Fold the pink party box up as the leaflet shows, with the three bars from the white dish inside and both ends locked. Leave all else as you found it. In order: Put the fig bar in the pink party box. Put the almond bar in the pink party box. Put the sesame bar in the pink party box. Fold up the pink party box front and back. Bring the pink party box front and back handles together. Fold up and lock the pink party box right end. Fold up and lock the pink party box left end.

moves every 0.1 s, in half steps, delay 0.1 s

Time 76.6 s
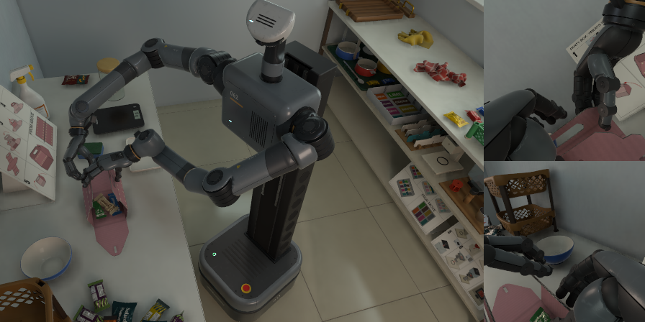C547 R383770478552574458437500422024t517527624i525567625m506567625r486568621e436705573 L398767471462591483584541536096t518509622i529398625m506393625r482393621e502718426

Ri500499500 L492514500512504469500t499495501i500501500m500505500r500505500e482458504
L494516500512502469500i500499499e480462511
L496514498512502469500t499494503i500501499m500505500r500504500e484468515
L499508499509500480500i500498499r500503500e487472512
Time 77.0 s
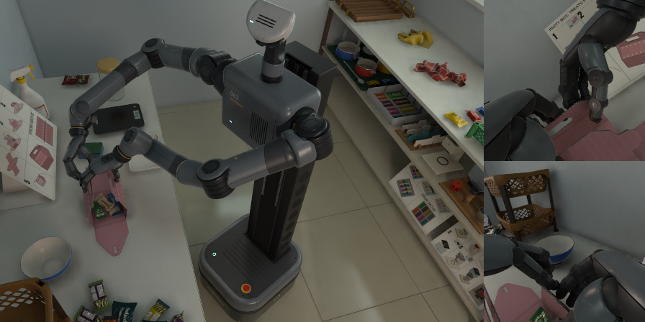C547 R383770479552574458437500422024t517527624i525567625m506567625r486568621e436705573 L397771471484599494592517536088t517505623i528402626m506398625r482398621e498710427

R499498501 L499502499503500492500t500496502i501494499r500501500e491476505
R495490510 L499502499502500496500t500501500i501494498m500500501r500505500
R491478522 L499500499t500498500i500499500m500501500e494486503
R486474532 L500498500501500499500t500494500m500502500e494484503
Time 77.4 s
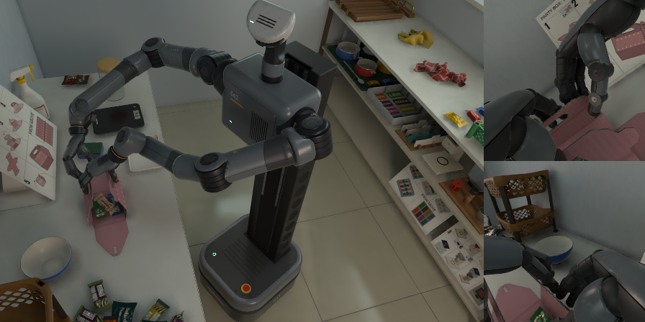C547 R382768480552574458437500423024t517527624i525567625m506567625r486568621e436705574 L397772471492600497593509536087t517503625i529399625m506400625r483402621e496705428

R483476541 L500498500500500497500t500495501m500502500e496486504
R476478553 Lt500497500e496490504
R471482563 L499500499
R473484559 L499502499501500499500
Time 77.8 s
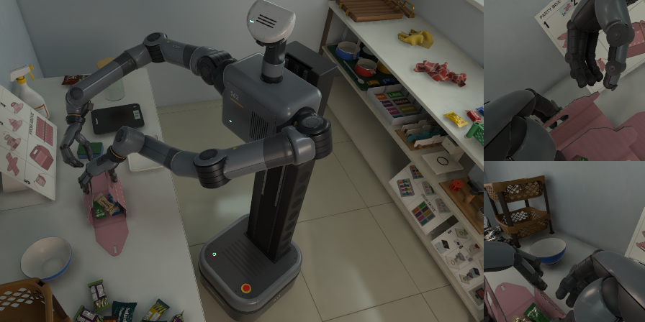C547 R378763490552575458437500423023t517527624i525567625m506567625r486568621e437701576 L397772471493600497593508536081t517499625i528401626m506402625r483404621e495702429

R482490545
R489494524 L499502499t500498500m500501500
hold
Li500501500
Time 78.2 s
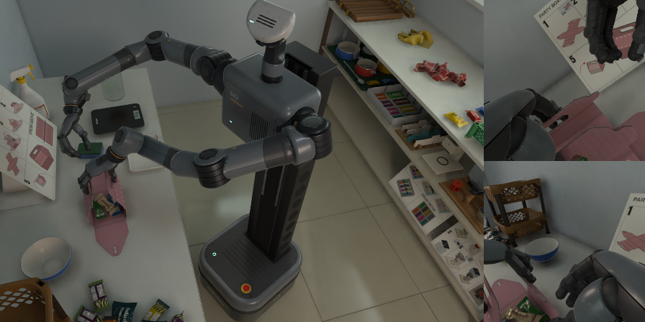C547 R374761498552574458437500423023t517527624i525567625m506567625r486568621e438700578 L396772471494600498593507536080t517499625i528402626m506402625r483404621e495702429

L500500500
Lm500501500
Lt500498500i500501500
hold
Lm500501500
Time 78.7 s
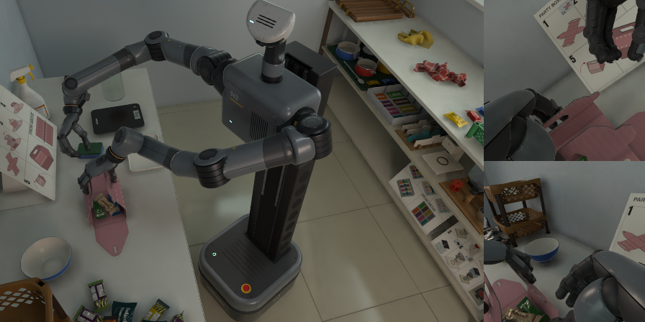C547 R374761498552574458437500422023t517527624i525567625m506567625r486568621e438700577 L396772471494600498593507536079t517498625i528403626m506403625r483404621e495702429

Li500501500
R501500501t500503500i500497500m500497500r500497500 L500500500m500501500
R503504506500504500500t500505499i500498500m500499500 L500502500
R505506511500508500500t500501500i500499500r500499500 Lt500498500m500501500
R505510517500512500500t500501500m500499500r500499500 L500502500i500501500
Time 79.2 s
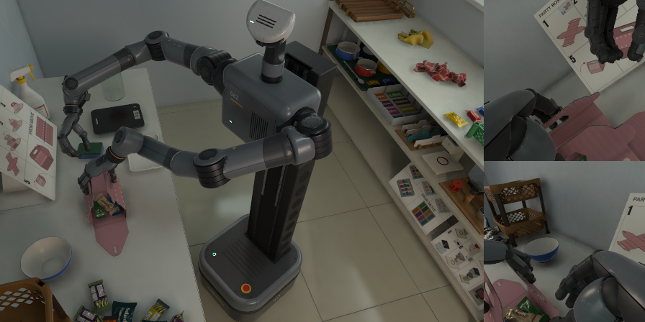C547 R374762498551574457436500423020t517529624i525565625m506565625r486566621e438700578 L396772471494600498593507536077t517497625i528403626m506403625r483404621e495702430

R506514521500516500500i500499500 L500502500m500501500
R509516524500518500500i500499500 L500504500m500502500
R511518529500522500500e526488528 Li500501500
R510520531500524500500e530496529 Lt500498500i500502500
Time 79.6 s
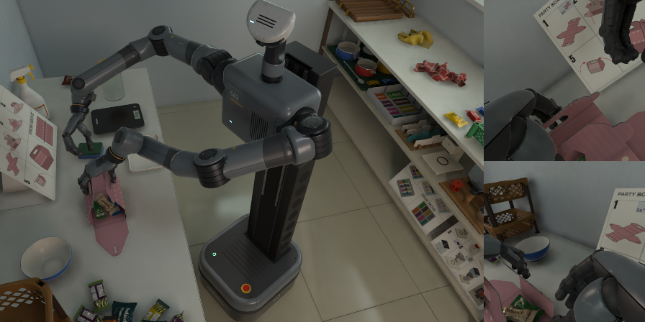C547 R376765502546574452428500431018t517530624i525564625m506564625r486565621e442696582 L396773471494600498593507536076t517496625i528404626m506404625r483404621e495702430

R512522533500524500500e535498531 L503502500
R510520531500524500500e530496526 L503504500t500497500m500501500
R510520531500524500500e533500526 Li500502500m500502500
R510522531500524500500e530494523 L500504500500500503500
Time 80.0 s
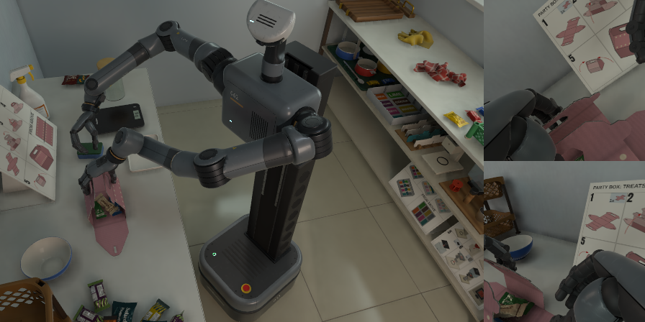C547 R377769509537574444417500445018t517530624i525564625m506564625r486565621e449695589 L396773471494600498593507536073t517495625i528405626m506405625r483404621e495703430

R510526534500524500500e526494519 L501504501497500506500t500498500m500502500
R506532538500522500500e522502515 L504504502497500506500t500498500i500502500m500502500
R500538538500518500500e519514512 L503504500497500508500t500497500
R496540534e510522505 L501504499497500508500m500502500
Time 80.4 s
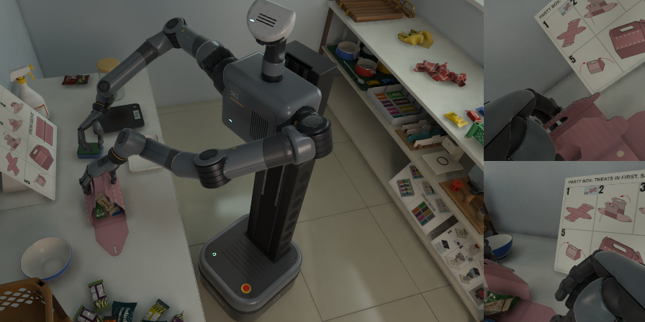C547 R379775516527574439408500460018t517530624i525564625m506564625r486565621e455694593 L397774471491600496593510536070t517493624i528407626m506407625r483404621e495703430

R494536525 L503506500495500510500
R492528518500500500500 L501504501497500511500i500501500m500502500
R495520513 L501504501497500511500i500502500
hold
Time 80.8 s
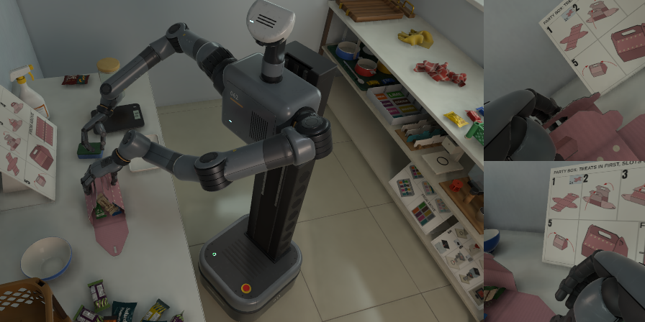C547 R377782522524574438407500464018t517530624i525564625m506564625r486565621e456700593 L397774471483598494592518535067t517492624i528408626m506408625r483404621e496704428

R501502501 Lt500498500
Lm500502500
Li500501500
hold
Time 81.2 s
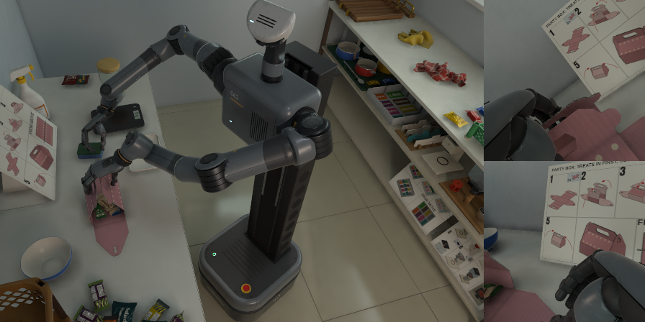C547 R377784523524574438407500464018t517530624i525564625m506564625r486565621e457702593 L397775471481598493591521535065t517491624i528409625m506409625r483404621e496705428

L499496499502500493500i500502500
L494490497508500479500t500498500
L493488496509500475500
L497494500506500486500m500501500
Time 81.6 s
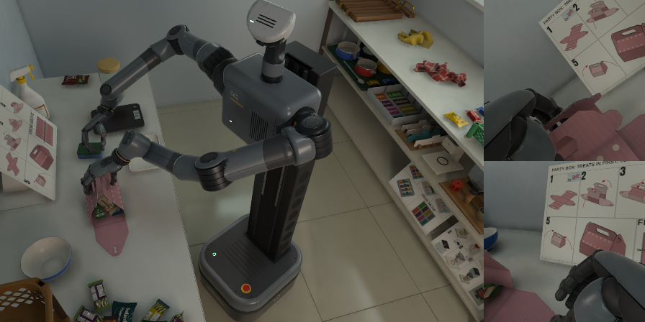C547 R377783523524574438407500464018t517530624i525564625m506564625r486565621e457702593 L397774471485599494592517536064t517491624i527410625m506410625r483404621e495704429

Lm500502500
L503500500i500501500
L503502500t501498500
L503504500498500504500i500502500
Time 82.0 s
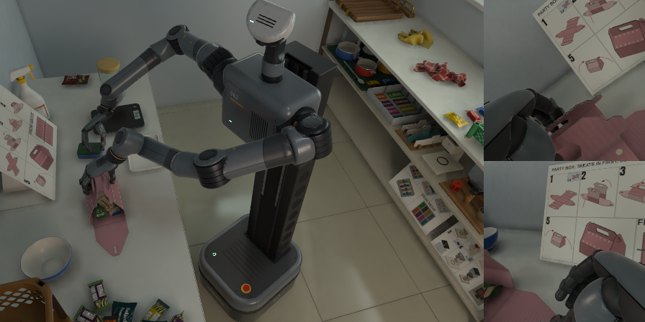C547 R377784523524574438407500464018t517530624i525564625m506564625r486565621e457702593 L396773471494600498593507536062t516490624i527411625m506411625r483404621e495703430

L503504500497500506500
L503504500498500507500t500498500m500502500
L503504500497500508500t500497500i500502500
L503504500497500508500m500502500
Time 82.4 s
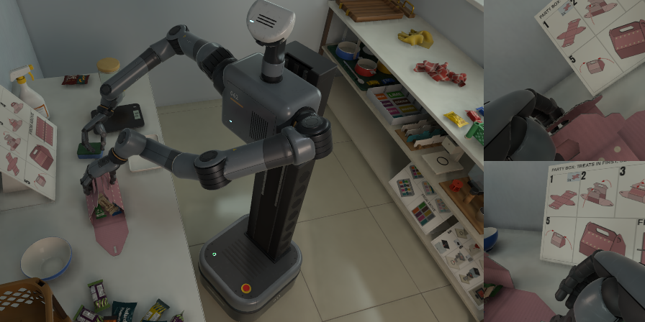C547 R377784523524574438407500464018t517530624i525564625m506564625r486565621e457702593 L397774471490599497593511536060t517488624i527412625m506412625r483404621e495704429

L503504500495500510500t500498499
L503504500495500513500t500498499i500502500m500503500
L501504501495500510500t500498499i500503499
L500502500t500497500i500503500m500504500
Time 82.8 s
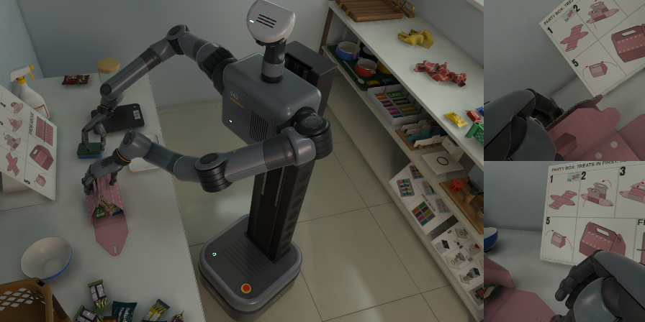C547 R377784523524574438407500464018t517530624i525564625m506564625r486565621e457702593 L397774471483598493592519535056t517486624i527413625m506413625r483404621e496705428

Lt500496500i500504500
Lt500496500m500504500
Li500503500
Lt500496499i500503499m500504499
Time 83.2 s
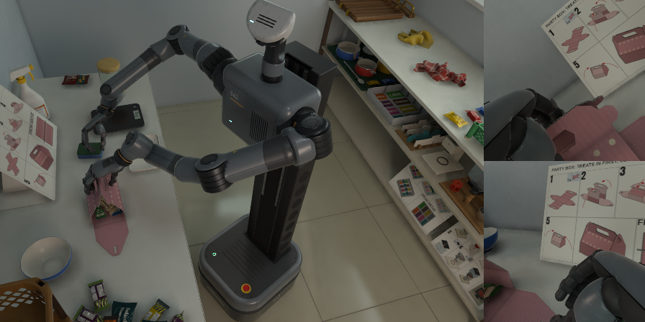C547 R377784523524574438407500464018t517530624i525564625m506564625r486565621e457702593 L397775471481598492591521535050t517483624i527417625m506417625r483404621e496705428

hold
Lt500496500i500503500
Lt500496500m500503500
L500500500501500499500
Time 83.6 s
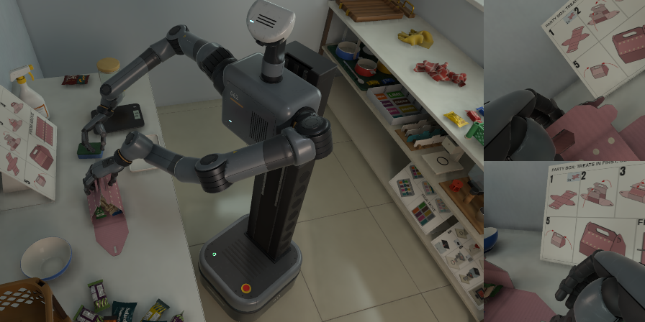C547 R377784523524574438407500464018t517530624i525564625m506564625r486565621e457702593 L397775471481598492591520535046t517482623i527419624m506419624r483404621e496705428

L497494497505500487500t500496500i500503500m500503500
L494490497511500476500t500496500m500503500e490480512
L496492498508500482500t500496500i500503500m500503500
L500498503502500496500t500496500i500503500m500503500
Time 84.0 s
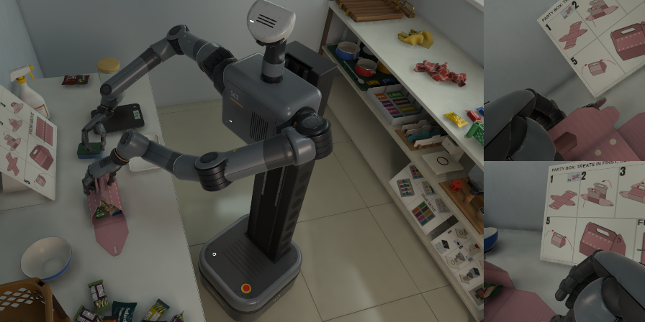C547 R377783523524574438407500464018t517530624i525564625m506564625r486565621e457702593 L397774471490599496593511536041t517479623i526422625m506422624r483404621e495703429

L501502501497500506500t500496499i500503499m500504499
L503504500497500508500i500503499
L503504500497500508500t500496499
L503504500497500508500i500502500m500503500
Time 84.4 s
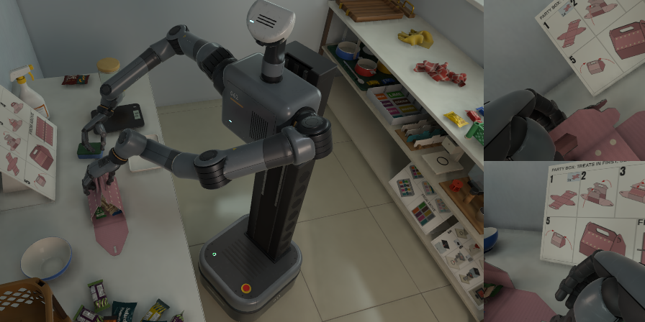C547 R377783523524574438407500464018t517530624i525564625m506564625r486565621e457702593 L397774471489599496593512536036t517477623i526424624m506424624r483404621e495703429

L503504500495500510500
L503506500495500513500t500498500i500502500
hold
Li500502500m500503499
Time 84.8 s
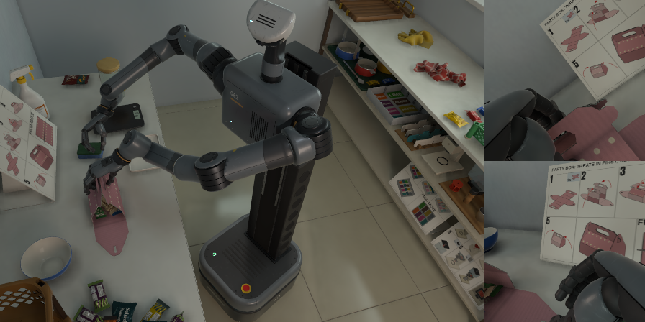C547 R377783523524574438407500464018t517530624i525564625m506564625r486565621e457702593 L397774471482598493591520535034t516475623i526424624m506425625r483404621e496704428

hold
Li500503500
hold
hold
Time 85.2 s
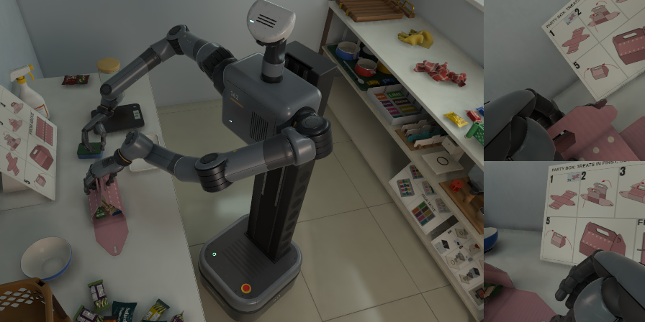C547 R377783523524574438407500464018t517530624i525564625m506564625r486565621e457702593 L397774471481598493591521535033t516475623i526425624m506425624r483404621e496705428

L499502499503498492500
L496502498505498487500
L497502500502500496500t500499500m500503500
L500504500497500506500t501498500
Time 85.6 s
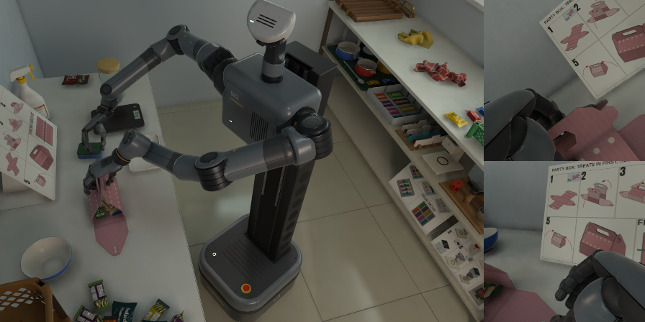C547 R377783523524574438407500464018t517530624i525564625m506564625r486565621e457702593 L397774471485599495592516536033t516475623i526426624m506426624r483404621e495704429

L501504501497500508500t501497500
L501504501497500508500
L500506500
hold
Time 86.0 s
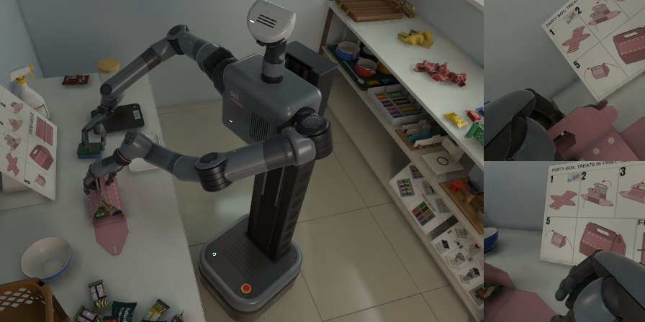C547 R377783523524574438407500464018t517530624i525564625m506564625r486565621e457702593 L396774471481598493591521536032t516475623i526426625m506426625r483404621e496705428

Lm500503499
L500504500
hold
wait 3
L496502498503500492500t500499500m500502500
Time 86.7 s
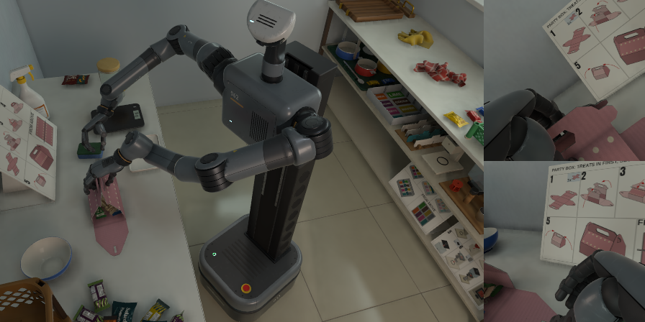C547 R377783523524574438407500464018t517530624i525564625m506564625r486565621e457702593 L396774471480598492591521536031t516474623i526426625m506427624r483404621e496705428

L494500497506500483500t500499500i500501500m500501500
L496498498506500483500t500501500i500499500m500499500r500499500
L497498500505500487500t500499500
L496496498505500490500t500500499i500498500m500499500e496488507
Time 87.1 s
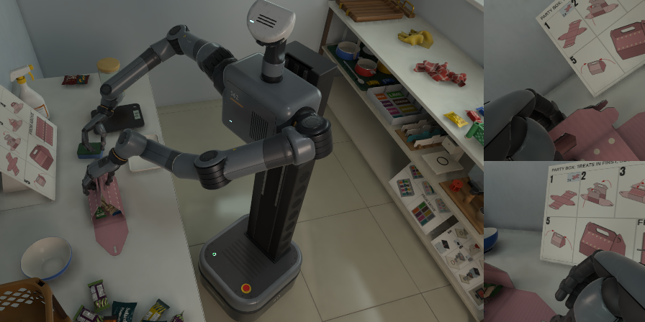C547 R377783523524574438407500464018t517530624i525564625m506564625r486565621e457702593 L396774471489599496592512536033t516475623i526426624m506426624r483404621e495704430

Lt500499500i500499500
L497496497500500497500t500502500i500496500m500496500r500496500
Lt501512500i501491500m500489500r499493500
Lt501516500i501491500m500487500r499492500
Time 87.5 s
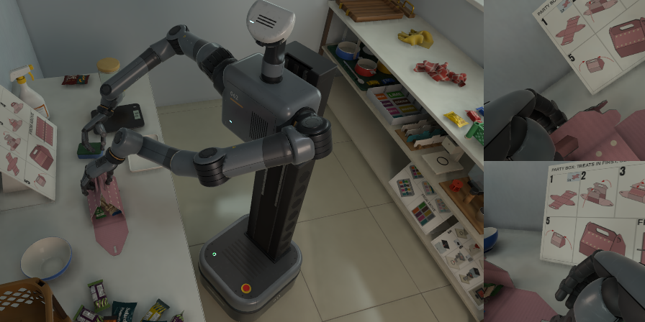C547 R377784523524574438407500464018t517530624i525564625m506564625r486565621e457702593 L396773471494600498593507536037t516477623i526424625m506424624r483403621e494702431

Lt501516500m500492500
Lt501512500i500497500m500499500r500499500
Lm500503500r500502500
L500500500t500499500i500501500m500501500
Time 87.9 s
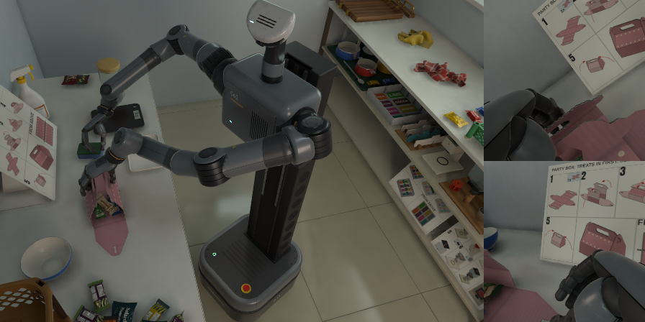C547 R377783523524574438407500464018t517530624i525564625m506564625r486565621e457702593 L396773471494600497593506536065t517496623i527414625m506414625r482396621e494702431

Lt500487500i500506500m500501500r501506500
L500500500501500499500t501476499i499511500m500504500r501511500
L497498500503500497500t502466495i499518498m500508499r501515500
L496498498503498494500t501475496i499515498r502517499
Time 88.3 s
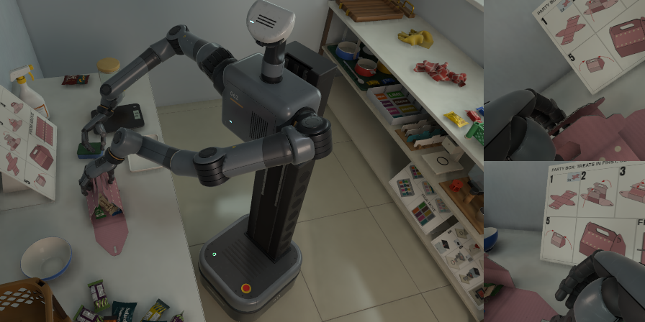C547 R377784523524574438407500464018t517530624i525564625m506564625r486565621e457702593 L395773471495600498593506537047t518482623i526421625m506417625r483404621e494702431

L496498498503498492500t500487497i499511498m500509499r501514499
L496498498502500493500t499499500i500507499r501515500
Lt500502501i500505500r501514500
Lt500503501i500503500r501511500
